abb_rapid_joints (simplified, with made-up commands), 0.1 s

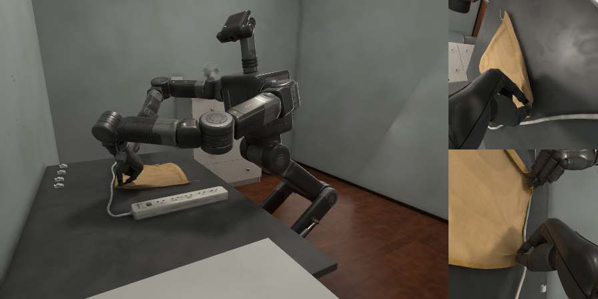R joints 103 42 -113 108 -138 37 -161, 568 -118 779, 46 -21 -86, 42 91 0, 0, tips 14 41 125, 16 53 126, 6 45 63, -10 43 56, -22 42 51. L joints 83 19 -70 58 -80 92 37, 592 73 779, 35 -38 -86, 93 22 29, 0, tips 16 -39 124, 17 -53 125, 7 -45 62, -11 -43 56, -22 -42 51. Torso joints 183. Camera 676 952 1118, -45 -85 -26, -89 46 0
T_ROB_R: MoveAbsJ [103.2,42.1,-113.1,108.3,-137.5,37.0,-161.1], v10, fine, tool0;
T_ROB_R: g_MoveTo 0.0;
T_ROB_R: Set_thumb [14.3,40.7,125.1];
T_ROB_R: Set_index [16.3,52.9,126.0];
T_ROB_R: Set_middle [6.4,44.9,63.0];
T_ROB_R: Set_ring [-10.0,43.0,55.9];
T_ROB_R: Set_little [-21.9,41.7,50.8];
T_ROB_L: MoveAbsJ [83.3,19.3,-70.1,57.6,-79.6,92.1,37.2], v10, fine, tool0;
T_ROB_L: g_MoveTo 0.0;
T_ROB_L: Set_thumb [15.6,-39.0,123.6];
T_ROB_L: Set_index [16.8,-52.9,125.2];
T_ROB_L: Set_middle [6.5,-45.1,62.4];
T_ROB_L: Set_ring [-10.5,-42.6,55.9];
T_ROB_L: Set_little [-21.9,-41.8,51.1];
Set_torso [182.6];

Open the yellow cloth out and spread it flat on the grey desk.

T_ROB_R: MoveAbsJ [103.2,41.7,-113.0,108.2,-137.5,37.2,-161.0], v20, fine, tool0;
T_ROB_R: Set_thumb [19.0,72.9,109.6];
T_ROB_R: Set_index [23.2,21.0,109.3];
T_ROB_R: Set_middle [6.4,44.1,63.5];
T_ROB_R: Set_ring [-10.0,42.6,55.9];
T_ROB_R: Set_little [-21.3,40.9,51.6];
T_ROB_L: MoveAbsJ [83.3,19.3,-70.2,57.4,-79.6,92.1,37.0], v10, fine, tool0;
T_ROB_L: Set_thumb [18.2,-65.9,111.0];
T_ROB_L: Set_index [21.5,-25.9,110.9];
T_ROB_L: Set_middle [6.5,-45.1,62.8];
T_ROB_L: Set_ring [-10.6,-42.4,55.9];
T_ROB_L: Set_little [-21.4,-41.7,51.3];
